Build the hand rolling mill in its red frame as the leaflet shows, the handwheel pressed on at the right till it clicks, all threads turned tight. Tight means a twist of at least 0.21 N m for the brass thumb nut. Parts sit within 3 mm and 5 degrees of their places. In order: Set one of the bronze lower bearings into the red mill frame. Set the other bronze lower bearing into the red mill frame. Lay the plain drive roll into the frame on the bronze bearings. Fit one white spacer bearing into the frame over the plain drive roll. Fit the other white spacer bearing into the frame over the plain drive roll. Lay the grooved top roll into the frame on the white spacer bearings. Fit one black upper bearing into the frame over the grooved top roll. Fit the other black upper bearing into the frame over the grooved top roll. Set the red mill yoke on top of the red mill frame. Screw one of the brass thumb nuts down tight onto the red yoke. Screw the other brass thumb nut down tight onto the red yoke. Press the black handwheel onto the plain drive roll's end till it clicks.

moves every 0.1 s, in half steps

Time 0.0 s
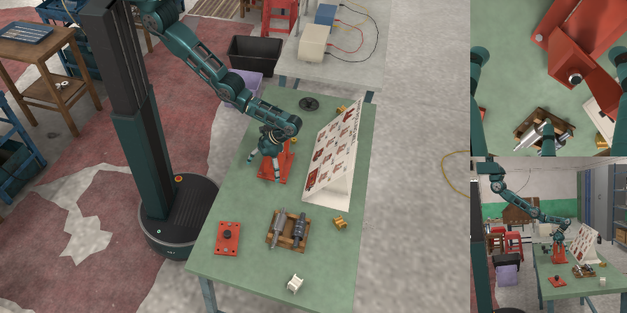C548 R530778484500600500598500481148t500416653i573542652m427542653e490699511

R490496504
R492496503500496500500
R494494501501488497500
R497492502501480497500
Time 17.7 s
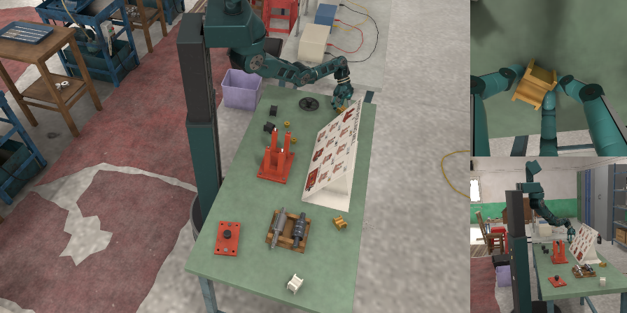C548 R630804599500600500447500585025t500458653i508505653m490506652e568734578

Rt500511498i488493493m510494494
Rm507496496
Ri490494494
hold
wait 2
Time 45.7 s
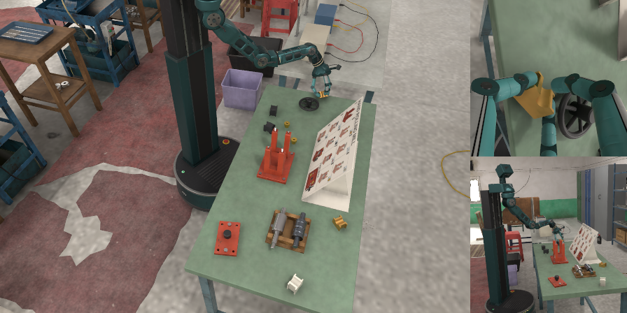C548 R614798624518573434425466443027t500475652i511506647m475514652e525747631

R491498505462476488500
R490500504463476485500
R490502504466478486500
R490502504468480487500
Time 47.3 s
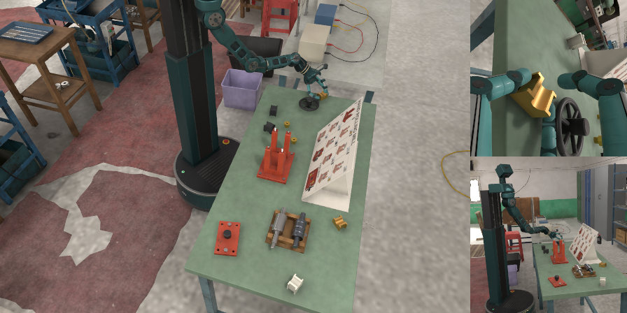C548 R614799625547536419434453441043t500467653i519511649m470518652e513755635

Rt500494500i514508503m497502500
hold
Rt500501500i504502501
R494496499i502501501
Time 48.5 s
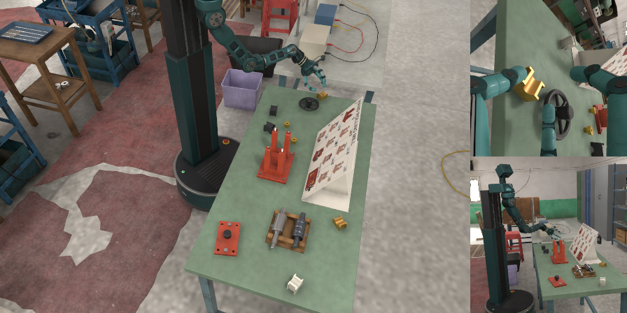C548 R610791632547536419434453441061t500461652i533519652m466519652e510757637

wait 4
R497498495
hold
hold
hold
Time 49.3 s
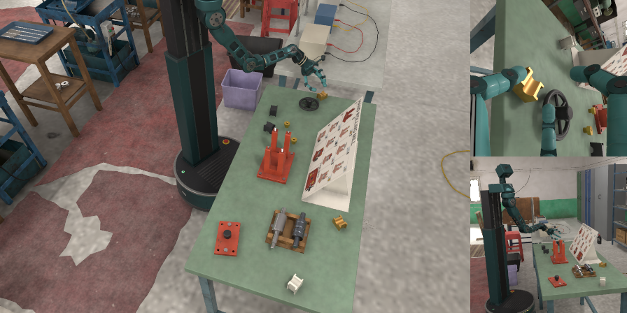C548 R610790632547536419434453441061t500461652i533519652m466519652e510757637

R494490501507498503500t500496500i504503500m496502500
R491480505511496507500
R489470509516496511500
R485464514520496513500
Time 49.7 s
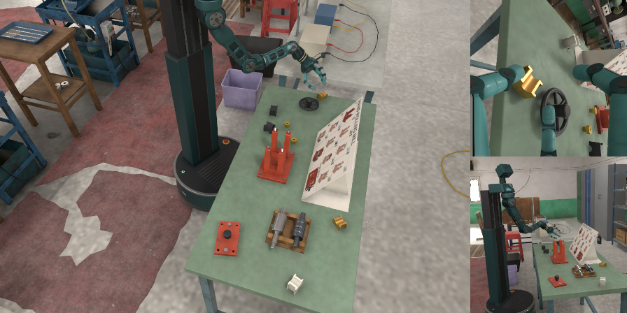C548 R609787634547544423438455436068t500457652i537521652m463521652e509757636

R480456522528494518500
R477450528533492522500
R478446530531490523500
R478450530528492523500
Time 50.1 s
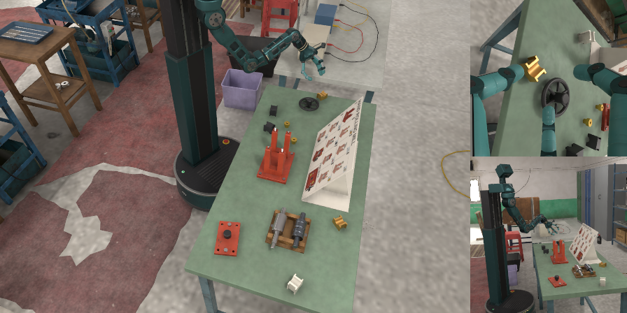C548 R605777640543565438449461423069t500457652i537521652m463522652e512756635

R480458524527494521500
R484466519522496517500
R488480515516498514500
R490488511511498510500
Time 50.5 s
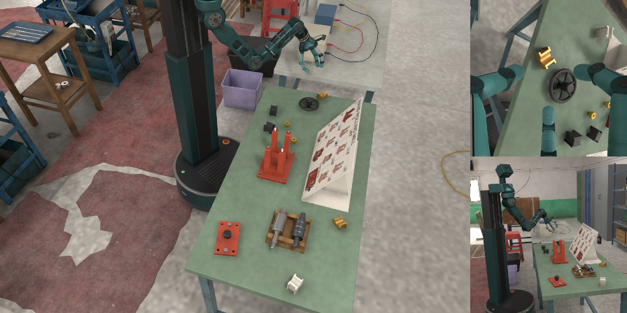C548 R601770645537579451456468416069t500457652i537521652m463522652e517752636

R493496504
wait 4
R497502499
hold
R496502498
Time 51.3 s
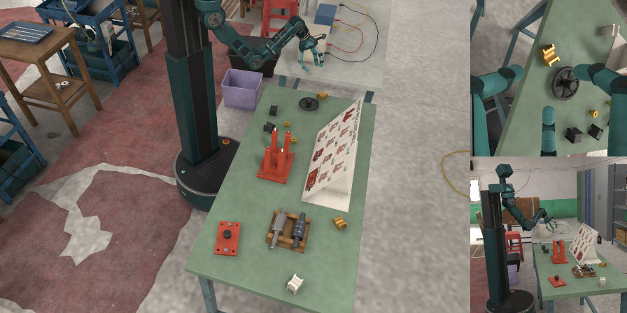C548 R601770646535581453458469415069t500457652i537521652m463522652e518752636

hold
hold
R504506491505502504500t500498500i502501500m499501500
R507512481512502509500
R512522474519504512500
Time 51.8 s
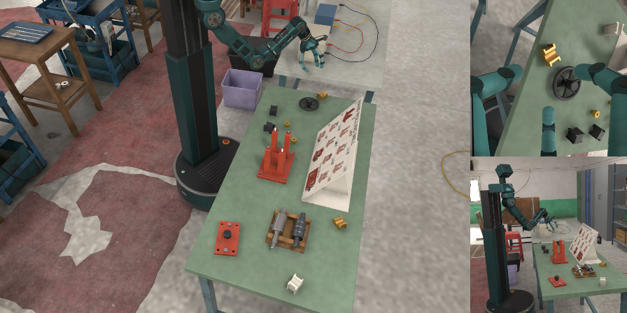C548 R602771645532584456458471414071t500456652i538522652m462522652e520751634

R517534466524506516500
R521546459529508520500
R524556455533508522500
R523560453535508523500
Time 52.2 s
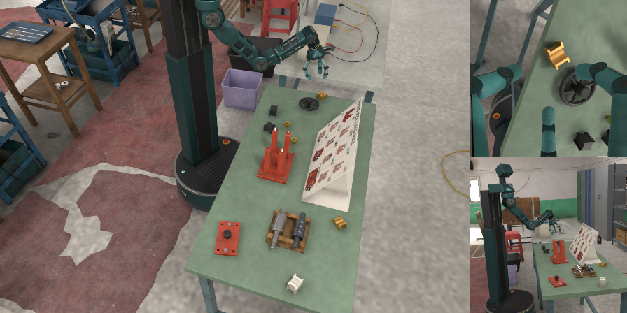C548 R606781637517595472456482412072t500455652i539522652m462522652e526748626

R522558456536508520500
R517552463532506518500
R511542472526504515500
R505530481520504509500
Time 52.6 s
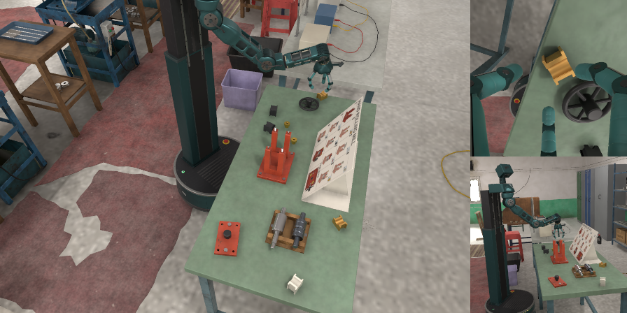C548 R610792630502600494454496411072t500455652i539522652m462522652e533742616

R502522487512504504500
R499512494506502501500
R496504498503500501500
hold
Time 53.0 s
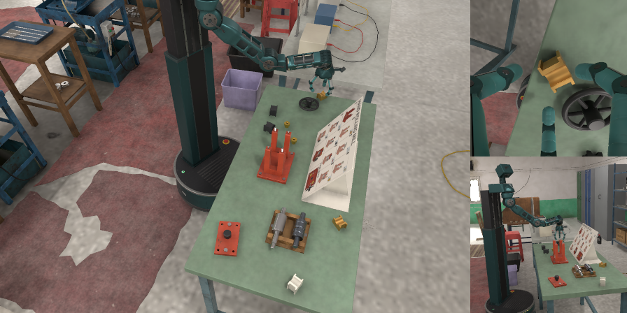C548 R611795629500600500452500412072t500455652i539522652m462522652e534740614

hold
hold
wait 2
R493498500
hold
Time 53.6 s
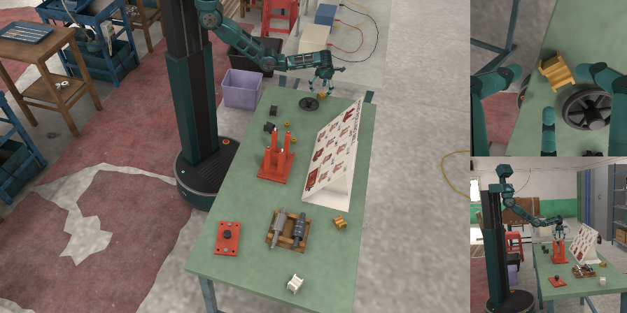C548 R611795629500600500452500412072t500455652i539522652m462522652e534740614

hold
R496500500
hold
R496510500
R494528501
R492540503
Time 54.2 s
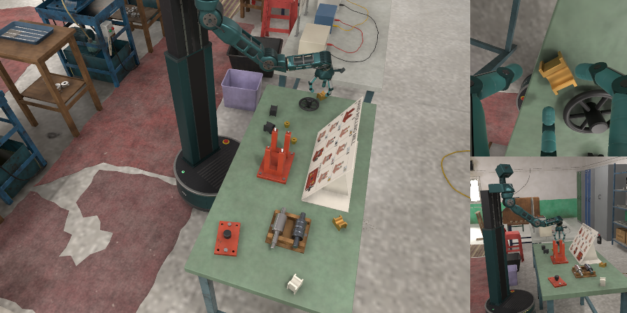C548 R611797629500600500452500412072t500455652i539522652m462522652e534740614

R491542501
R493532500
R494514499
R494502499
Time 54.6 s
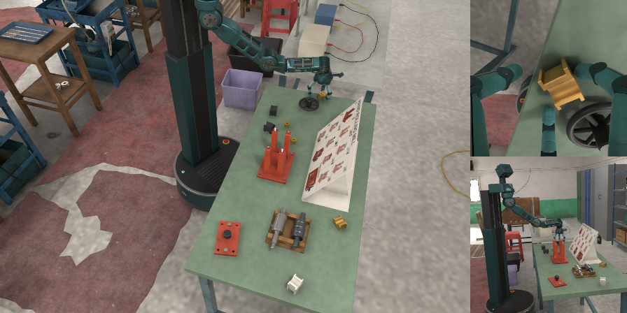C548 R611804630500600500452500412072t500455652i539522652m462522652e534740614

hold
Rt500505500i496498500m504498500
hold
hold
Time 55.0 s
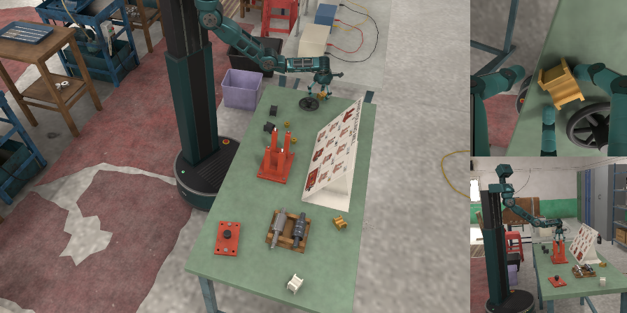C548 R610804630500600500452500412066t500459652i537521652m464521652e534740614

Rt500505500i496498500m504498500
Rt500505500i496498500m504498500
Rt500505500m504498500
Rt500505500i501500500m504498500
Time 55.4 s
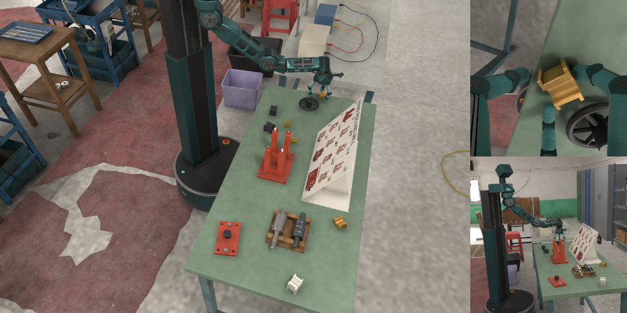C548 R611804630500600500452500412059t500465652i535520652m467519652e534740614

Rt500505500m504498500
Rt500505500m504498500
Rt500505500m504498500
Rt500504500m504498500
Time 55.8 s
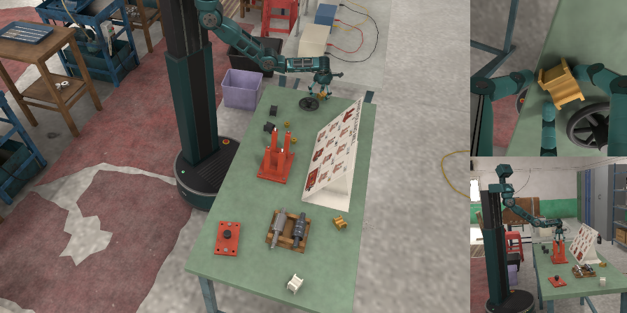C548 R610804630500600500452500412053t500471652i536521652m471517652e534740614

Rt500504500m504498500
Rt500504500m504498500
Rt500504500m504498500
Rt500504500m504498500
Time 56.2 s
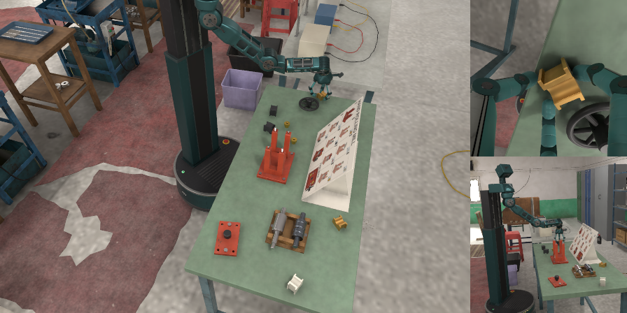C548 R610804630500600500452500412047t500476652i536521652m475515652e534740614

Rt500504500m504498500
Rt500504500m504498500
Rt500504500m503498500
Rt500499500m503498500
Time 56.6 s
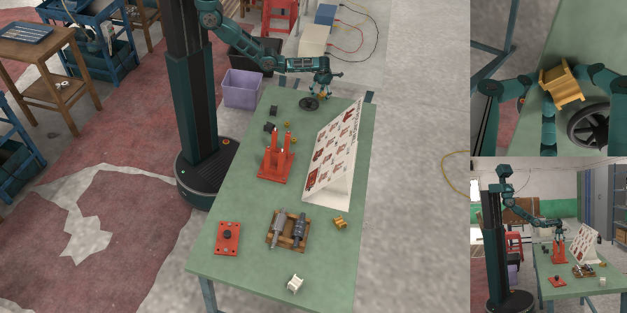C548 R611804630500600500452500412042t500479653i536521652m478513652e534740614

Rm503498501
Rm503498501
Rm504498500
Rm504497500
Rm505497500
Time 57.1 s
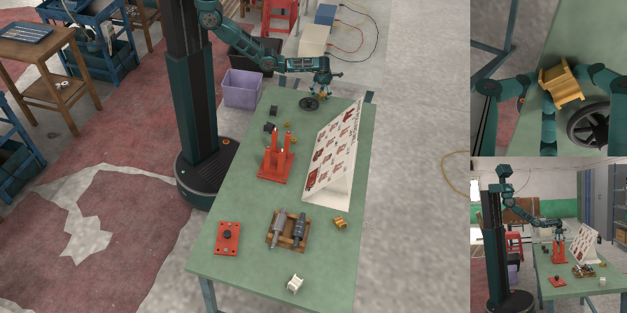C548 R610804630500600500452500412040t500477652i537521652m482510652e534740614

hold
Rm504498500
Rm504498500
Rm504498500
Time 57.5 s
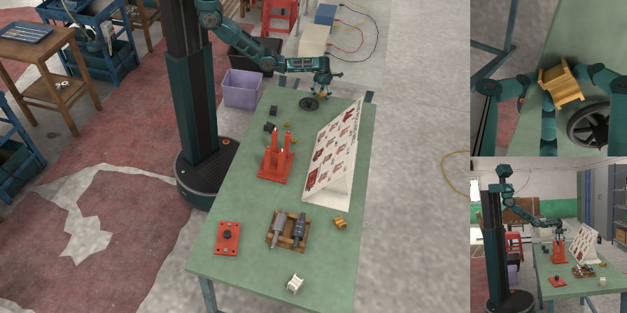C548 R610804630500600500452500412037t500477652i536521652m487508652e534740614

Rm504498500
Rm504498500
Rt500502499i497498500m502499499
Rt500507498i492495499m507496496
Rt500510496i486492497m511493493
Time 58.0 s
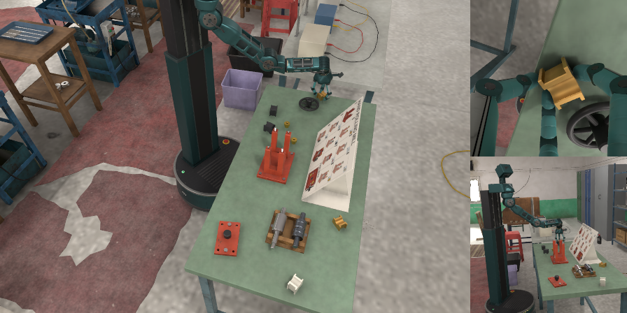C548 R610804630500600500452500412032t500480652i536521652m490506652e534740614

Rt500509496i486492496m512493492
hold
Rt500504499i485491496m512493493
Rt500502500m511494494
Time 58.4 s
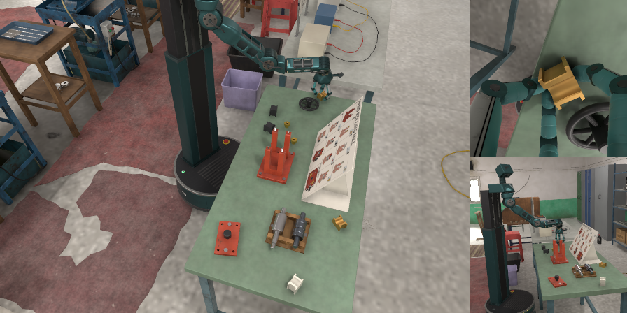C548 R611804630500600500452500412024t500488648i535520652m493504650e534740614

hold
hold
Rm511494493
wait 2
R494486499t500503498i482490495m514492491
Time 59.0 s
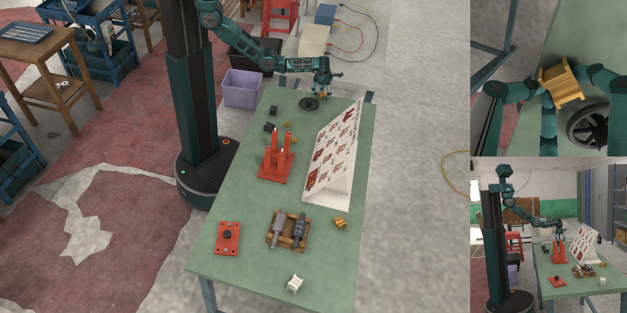C548 R610804630500600500452500412023t500489648i535520652m493504651e534740614

R494470499t500504498i481489495m515492490
R499452498i480489494
R497444499m514493491
R497450499
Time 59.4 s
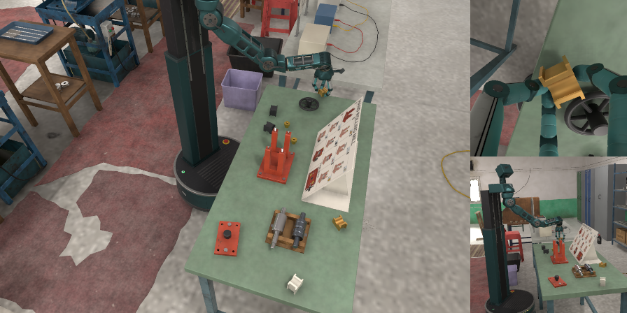C548 R611796630500600500452500412021t500491647i536521652m494504651e534740614

R496462498
R494480499m514493491
R496492500m514493491
R496498500m514493491
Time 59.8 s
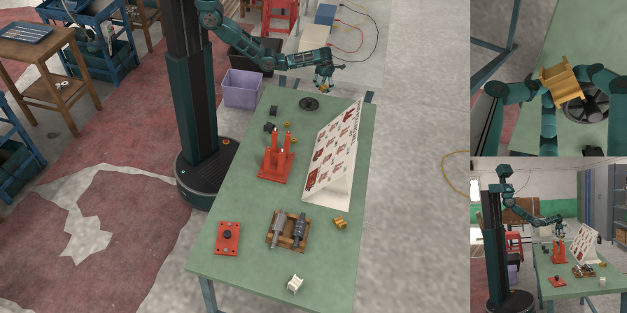C548 R611792630500600500452500412021t500491647i536521652m494504651e534740614

Rm514493491
R494498499499500498500m514493491
R494498499i480488494m514493491 B498500507
Rm514493491 B496500521
